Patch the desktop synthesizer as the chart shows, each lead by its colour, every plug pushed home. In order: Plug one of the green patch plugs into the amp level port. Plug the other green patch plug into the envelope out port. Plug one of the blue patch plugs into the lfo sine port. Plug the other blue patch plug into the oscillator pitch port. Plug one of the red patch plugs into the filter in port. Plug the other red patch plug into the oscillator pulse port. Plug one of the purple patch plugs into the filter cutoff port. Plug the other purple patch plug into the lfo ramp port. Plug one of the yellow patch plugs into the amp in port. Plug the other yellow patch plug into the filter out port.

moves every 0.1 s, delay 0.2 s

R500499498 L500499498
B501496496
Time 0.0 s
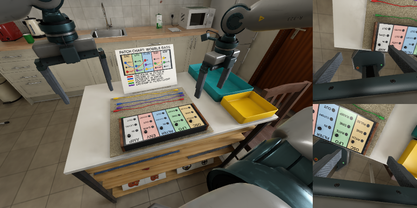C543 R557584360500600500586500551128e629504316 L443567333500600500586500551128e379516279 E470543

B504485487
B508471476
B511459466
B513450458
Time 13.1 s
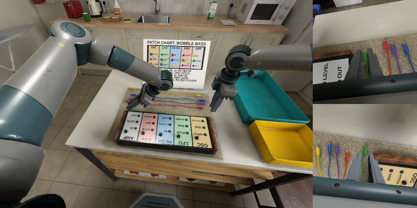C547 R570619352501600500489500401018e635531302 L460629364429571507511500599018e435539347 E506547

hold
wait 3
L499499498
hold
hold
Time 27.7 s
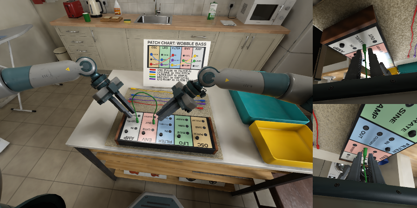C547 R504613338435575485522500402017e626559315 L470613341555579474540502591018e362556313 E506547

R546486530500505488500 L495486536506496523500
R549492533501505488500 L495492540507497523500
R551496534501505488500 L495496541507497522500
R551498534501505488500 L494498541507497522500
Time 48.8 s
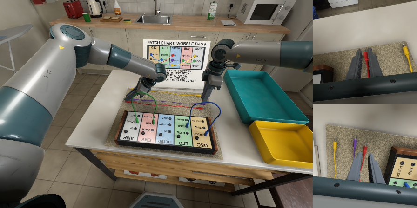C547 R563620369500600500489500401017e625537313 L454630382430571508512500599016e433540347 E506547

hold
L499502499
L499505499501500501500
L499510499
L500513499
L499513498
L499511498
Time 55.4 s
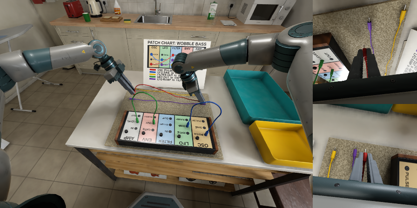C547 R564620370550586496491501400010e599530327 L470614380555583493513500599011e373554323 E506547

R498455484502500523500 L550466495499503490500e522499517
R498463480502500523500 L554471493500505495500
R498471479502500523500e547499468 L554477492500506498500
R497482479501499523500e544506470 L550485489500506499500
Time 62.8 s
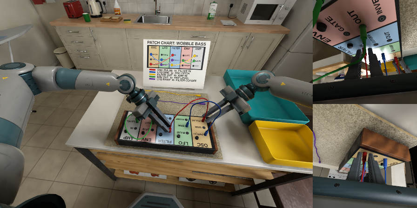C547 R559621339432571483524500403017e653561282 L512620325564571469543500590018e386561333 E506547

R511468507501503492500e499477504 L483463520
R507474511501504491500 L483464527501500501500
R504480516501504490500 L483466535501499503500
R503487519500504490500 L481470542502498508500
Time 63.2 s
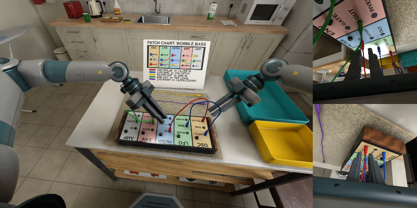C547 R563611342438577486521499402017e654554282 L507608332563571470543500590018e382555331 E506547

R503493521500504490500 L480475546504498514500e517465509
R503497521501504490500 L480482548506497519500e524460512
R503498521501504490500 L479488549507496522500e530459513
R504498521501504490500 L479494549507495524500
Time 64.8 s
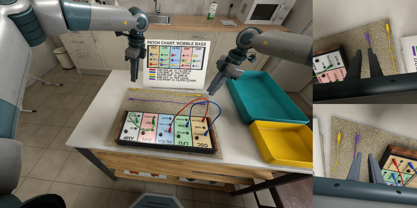C547 R568609372478598497501497400017e634540306 L466599386476597498521507598018e413520339 E506547

R502514513501503490500e481497516 L486540503507496523500
R501514508502504490500e483496514 L493543501507496523500
R501513504502504491500 L497543500507496523500
R500513501502504491500 L499543499507497522500
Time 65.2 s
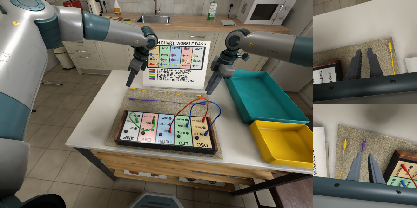C547 R569615378491600499496498400017e628538311 L460614387447585504513504599018e425525343 E506547

R500512499501503492500 L500541499506498519500
R499510499 L500532499504499512500
R499507499500501497500 L499522498502499506500
L498511498
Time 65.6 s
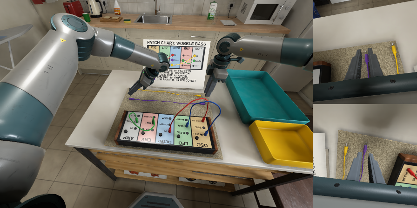C547 R569619378499600500493500400017e624538313 L460627387431572506510501599018e441536346 E506547

hold
hold
hold
hold
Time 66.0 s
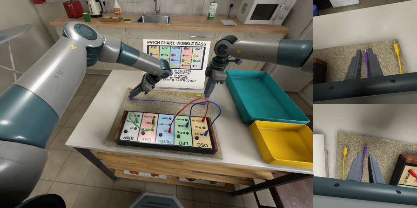C547 R569620378500600500492500400017e624538314 L460630387430571506509501600018e442539347 E506547

R499499499 L500502500501502500500
L500505500501503500500
L500511500501503500500
L500515500
L499515499
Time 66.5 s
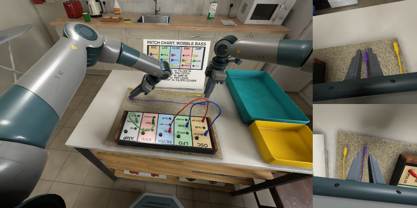C547 R569620378500600500492500400017e624539314 L460632388430571509512500599018e443540347 E506547

L499511499
L499505499
L499502499
hold
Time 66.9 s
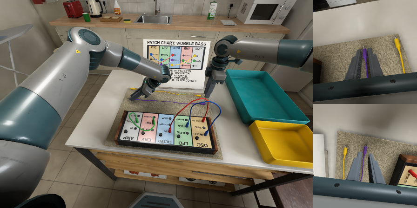C547 R569620378500600500492500400017e624539314 L460636388430571509513500599018e443543347 E506547

L499500499500500500482
hold
L499499499
hold
hold
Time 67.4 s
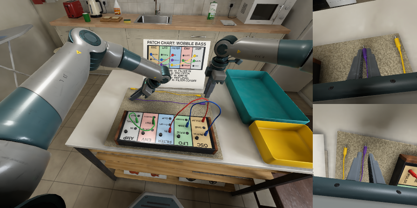C547 R569620378500600500492500400017e624539314 L460636388430571509512500599010e443543347 E506547

R499499499500500499500 L499498499500500499500
R499499499500500497500 L500497499500500498500
R499500499499500491500 L502494499499500493500
R499501499499500485500 L503491498498500487500
R499503499499500480500 L504487498498500481500
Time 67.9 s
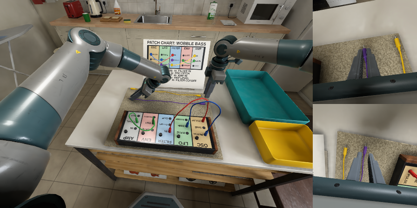C547 R569620378502600500492500400017e622538315 L460636388431572509513500599010e442542347 E506547

R498506499499500477500 L504486498497500478500
R499509498498500476500 L506485498497500476500
R499511499498500476500 L507485498497500476500
R500511499498500476500 L507485498497500475500e453494491
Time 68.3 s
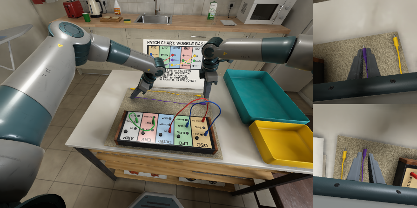C547 R569622378525597498492500400017e610535323 L462632387448585507513500599010e427536345 E506547

R500512499499500477500 L506487498496500476500e453498489
R500511499499500477500 L504489499496500475500e453503488
R500511499499500477500 L502493499497500476500
R499508499499500480500 L501496499498500480500
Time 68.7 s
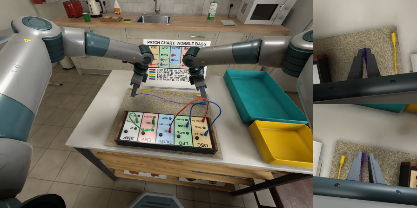C547 R569627378551586496492500400017e594538330 L464628387475597504513500599010e410534341 E506547

R499505499499500485500 L500498499498500484500
R500502499499500491500
hold
R502500498 L502499498500500499500
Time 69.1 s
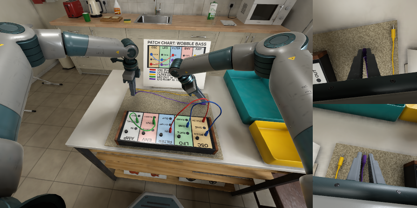C547 R569630378569572495492500400017e582542334 L465626387498600501513499599010e399538338 E506547

hold
hold
R500499499
hold
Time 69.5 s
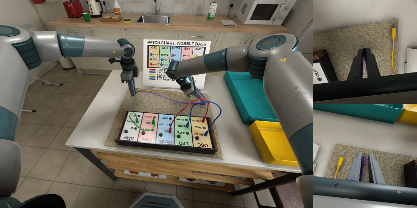C547 R569630378571571494492500400017e581542334 L465626387500600500513500599010e398538337 E506547

L501499499
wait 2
R501502499500501500500
R501506498500502500500
R501512498
R501516498
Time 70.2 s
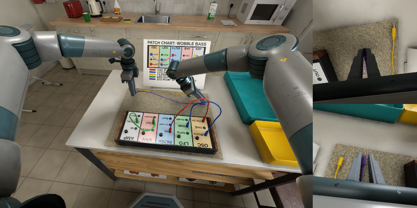C547 R569630378570571494492500400017e581543334 L465627387500600500513500599010e398538337 E506547

R501515499501501500500
R501511499
L501498498
hold
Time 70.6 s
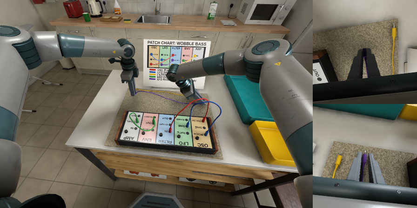C547 R570635378570571493490500401017e580547335 L465627387500600500513500599010e398538337 E506547

hold
R500499499500500500482
hold
hold
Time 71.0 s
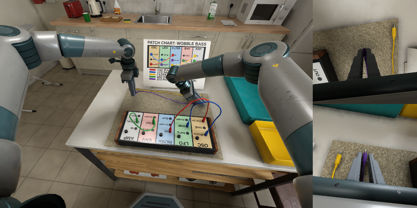C547 R570637378570571493490501401017e580547335 L465626387500600500513500599010e398538337 E506547

hold
L501499499500500499500
L502499499499500496500
L503499499499500492500
L505499498498500486500
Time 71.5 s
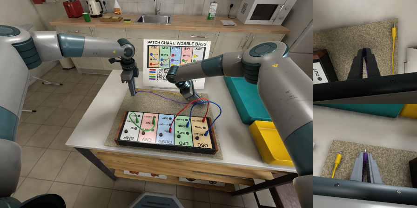C547 R569637378570571493489500401010e579547335 L465626387501600500513500599010e398538337 E506547

L507498498498500481500
R500494499500500502500 L509495497497500478500
R500487499500500504500 L510490498497500477500
R501475498501500510500 L511482497497500477500
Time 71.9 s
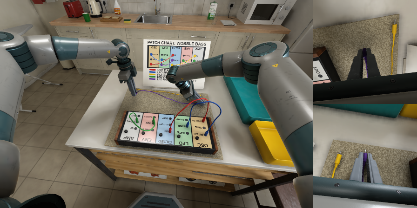C547 R569636378570571493490500401010e580547335 L467626387518598498513500599010e389544334 E506547

R500465498502500516500 L513473497497500476500
R498457497502500520500e542463483 L516467496497500476500
R493454496502500522500e543466480 L520465495497500477500
R487453494502500523500e539471480 L526464493497500478500
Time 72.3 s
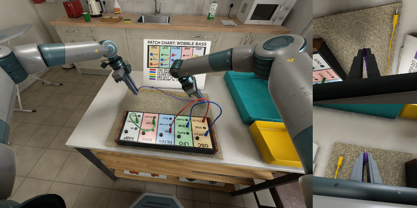C547 R569626377558581495490501400010e591537331 L472618386548588494513500599010e381550329 E506547

R482453493502500524500 L531465491497501479500
R478453492502500524500 L538465490498503484500
R476455491502500523500 L542467489498505490500e517497512
R476463488502501523500 L545471488499506496500e526491517
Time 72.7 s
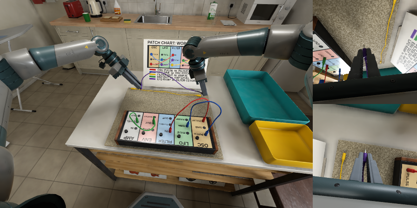C547 R563609376533594497490501400010e605527324 L482606384567573491514500599010e378554327 E506547

R477473486502500523500 L545478487500507499500e529490518
R479485483501498523500 L543488485500507500500
R481492480500496523500 L540494483500507500500
R483498476499493522500 L534498478500507500500
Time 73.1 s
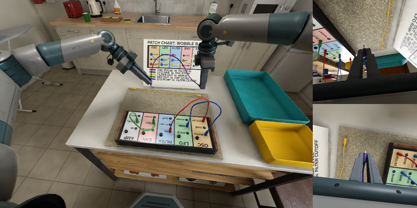C547 R555599372510600500490501400010e616525317 L495599380569571485521500598010e387551333 E506547

R485499474498491522500 L528499472500507499500
R486499472497490521500 L520499465500507499500
R487499472497490521500 L514499460500507500500
R486500472497490521500 L510499456500508500500e500499500
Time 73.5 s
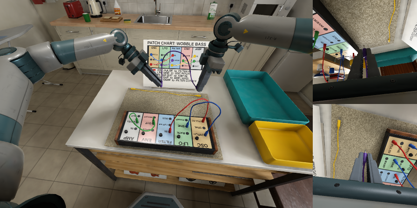C547 R549599364483599498499498400010e628533310 L507599373568571480529500596010e392551336 E506547

R486501472497489521500 L509500455500508500500e500499500
R486503473498489521500 L508503454500508500500
R487506473498489521500 L508506454500508500500
R487510473497490521500 L508510455500508500500
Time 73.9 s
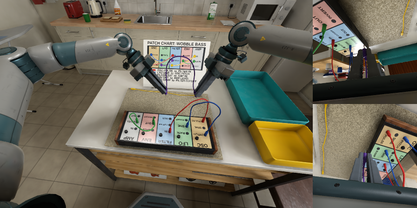C547 R545599355460591491513496401010e637542304 L511599358566571474537500593010e391551336 E506547

R487513473497490521500 L508512456499507500500e504506502
R487515476498491519500e511534487 L507515460499507500500e503506503
R489516479498492516500e507527491 L506516465500506500500
R492517484499495510500e503520495 L504518473
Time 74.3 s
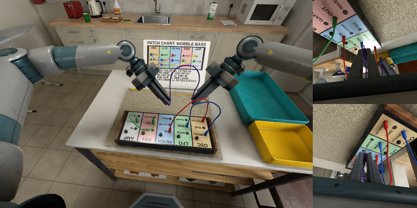C547 R540603346441578483526498403010e642554298 L514602343563571468546500589010e391552336 E506547

R494520489 L502519481
R496520493 L500520490
R498521497 L500521494
R499520498 L500520498
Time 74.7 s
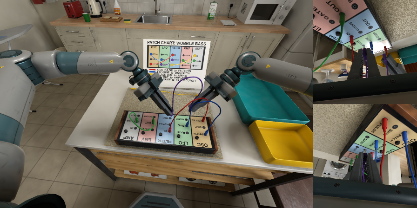C547 R538609341433571478532500405010e644560296 L515609334561571465549500587010e392555336 E506547

R500518499 L500518499
R500514499 L499514499
R499509499 L499510499
R499505499 L499505499
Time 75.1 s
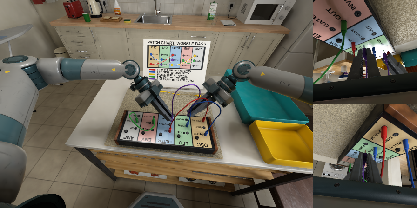C547 R538617341433571478532500405010e644563296 L516616334561571465549500587010e392559336 E506547

hold
hold
hold
hold
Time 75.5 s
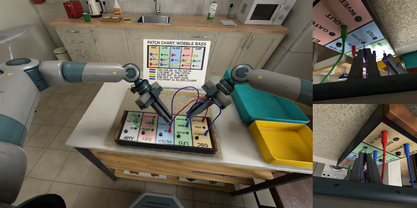C547 R538618341433571478531500405010e643564296 L515618334561571465549500587010e392560336 E506547

R499500499 L499499499500500499500
R498500500499500501500 L498500499
R498502500 L498502499
R498503499 L498504499500500499500
R499505499 L499506499
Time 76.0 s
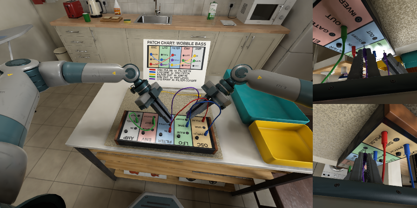C547 R537619341432570477531500405010e643565296 L515618334562570465549499587010e392560336 E506547

R499507499 L499507499
R499506499 L499509499
R499504499 L499511499
L500514499
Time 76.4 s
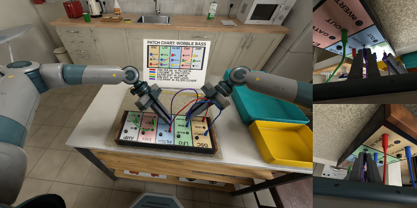C547 R537621341432570477532500405010e643566297 L515621334563570465549499587010e391562335 E506547

L500516499
L500516499
R499502499
R499505499
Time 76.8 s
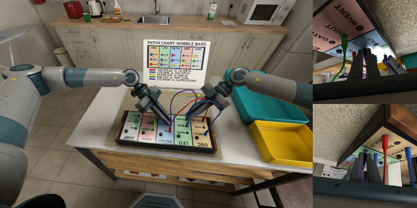C547 R537621341432570477531500405010e643566297 L515623334564569465549499587010e391565335 E506547

R500509499 L499509499e506498503
R500514499 L499505499e505495503
R499516499 L499501499e504492503
R499516499 L499500499
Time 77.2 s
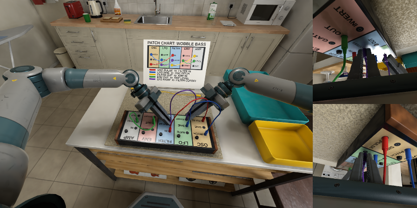C547 R537622342432569477531500405010e643567297 L515623334564568465549499587010e391565336 E506547

hold
R500510499
R500507499
R500504499
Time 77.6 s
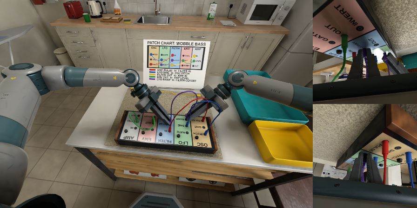C547 R537624342431568477532500405011e643568297 L515623334563570466549499587010e391564336 E506547

R500500499
R500499499
hold
L499500499
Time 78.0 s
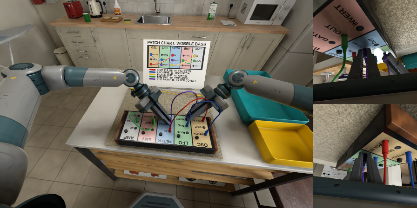C547 R537624341432570477532500405010e643568296 L515623334563569465549499587010e391563335 E506547

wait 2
L499499499
R500499499500500500510 L499498499500500501510
R500499499500500500507 L499498499500500501508
hold
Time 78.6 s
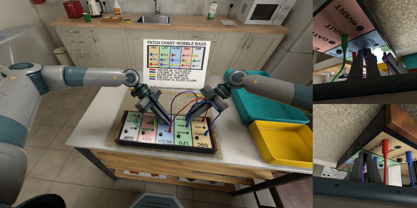C547 R537624341432570477531500405011e643568296 L515623334563570465549499587010e391563335 E506547

R499499499
hold
R501496500 L498497500
R505492501 L495492502
